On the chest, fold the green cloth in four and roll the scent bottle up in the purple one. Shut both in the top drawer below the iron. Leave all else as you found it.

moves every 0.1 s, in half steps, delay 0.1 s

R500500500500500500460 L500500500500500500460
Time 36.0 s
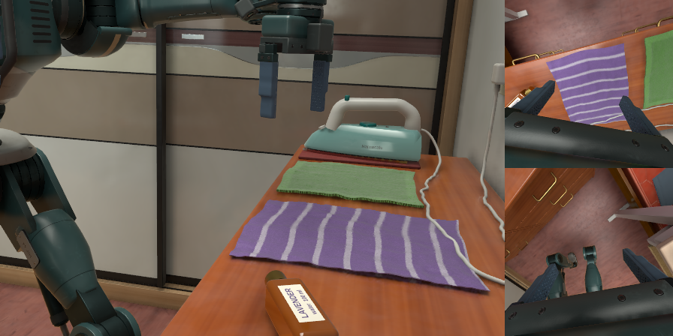C514 R422511377500600500435500424110e355467345 L517522430499600500565500576110e505477504

R507504503500506500460 L497502499500506500460
R517510507503514501460 L494506499497514499460
R536520517506530501460 L492512498494530499460
R556530525507546500465 L486518497493546500465
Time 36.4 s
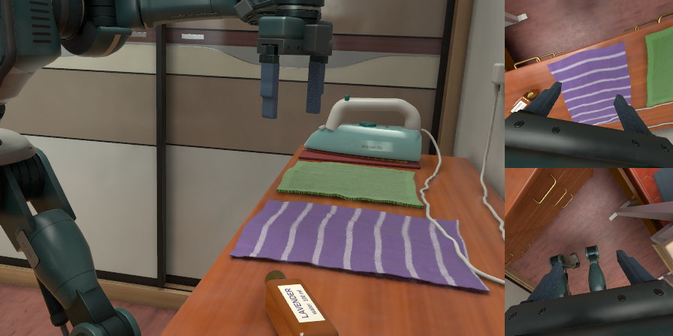C514 R424512378500600501430501429086e356467345 L516523430499600499570501571085e505478504

R572538530508556502500 L481524496492556498500
R578542531508562502500 L479526495492562498500
R582542534510566500500e572506516 L478524496492564498500
R580540535509564499500 L477524494490564500500
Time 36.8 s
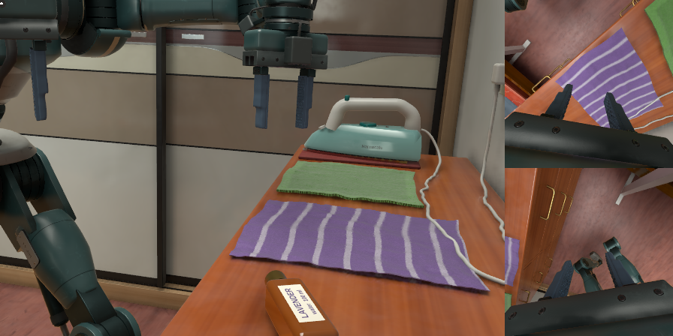C514 R440520384500600507407503463055e370469347 L512528429498600493593504536055e506481507

R580542535510564500500 L478526496489564498500
R580542532510564500500 L478526496492564498500e500514514
R582542531509566499500 L475524495492564498500e500506510
R580540532509566499500 L476524497490564500500
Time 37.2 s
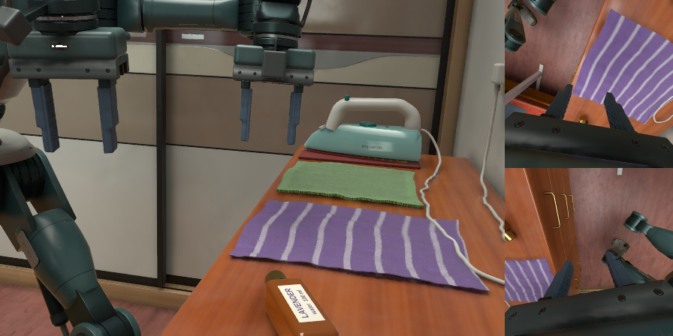C514 R457529390504599513401503510055e385471351 L507533428494599488599504490055e506485510

R579540533510562500500 L479524498490562500500
R577538530509560499500 L479524498492560498500
R563532524506550498500 L481520496493552497500
R545522515504536499500 L486514497494536499500
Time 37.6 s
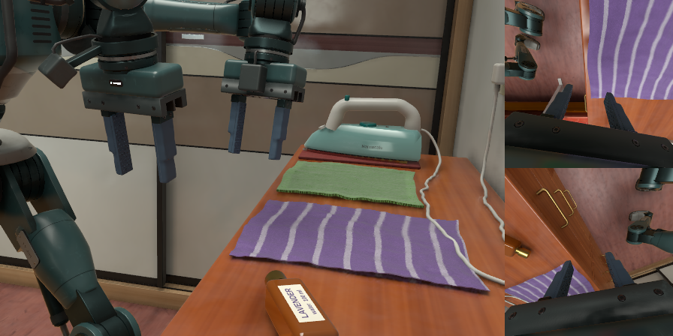C514 R473537397511598516415501553055e398476358 L503538428489598485585501448055e506487512

R526512509504520499500 L492506498497520499500
R509504503502508499500
hold
hold
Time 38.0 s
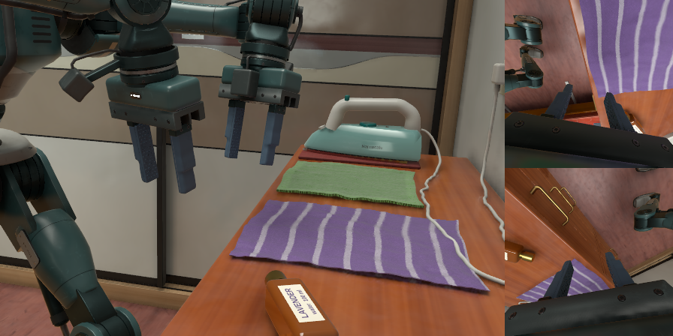C514 R478539398513598516422500563055e402478361 L501539427487598484578500437055e506489512

hold
R500500500 B501501501
B502505505
B505510510
B508516516
